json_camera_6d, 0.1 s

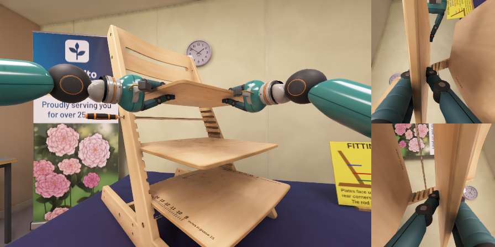R 143 -75 530, -47 1 88, 0 -100 1, 3, tips 0 7 150, 12 26 158, -12 27 158. L -48 -71 449, 73 1 68, -1 100 -1, 3, tips 0 -9 149, 12 -29 158, -12 -29 158. Base. Head -3 0. Camera 374, 0 -100 0
{"right": {"position": [0.143, -0.075, 0.530], "rotation": [-0.884, -0.002, -0.467, -0.003, -1.000, 0.010], "gripper": 0.003, "thumb": [0.000, 0.007, 0.150], "index": [0.012, 0.026, 0.158], "middle": [-0.012, 0.027, 0.158]}, "left": {"position": [-0.048, -0.071, 0.449], "rotation": [0.679, -0.001, -0.734, -0.010, 1.000, -0.010], "gripper": 0.003, "thumb": [0.000, -0.009, 0.149], "index": [0.012, -0.029, 0.158], "middle": [-0.012, -0.029, 0.158]}, "base": [0.000, 0.000, 0.000], "head": [-0.049, -0.001]}

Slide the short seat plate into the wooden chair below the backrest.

{"right": {"position": [0.137, -0.077, 0.534], "rotation": [-0.882, 0.000, -0.471, 0.004, -1.000, -0.006], "gripper": 0.000, "thumb": [0.001, 0.061, 0.101], "index": [0.012, -0.030, 0.136], "middle": [-0.012, -0.027, 0.139]}, "left": {"position": [-0.053, -0.073, 0.455], "rotation": [0.684, 0.003, -0.730, -0.004, 1.000, 0.000], "gripper": 0.000, "thumb": [0.000, -0.059, 0.104], "index": [0.012, 0.026, 0.140], "middle": [-0.012, 0.025, 0.139]}, "base": [0.000, 0.000, 0.000], "head": [-0.049, 0.000]}
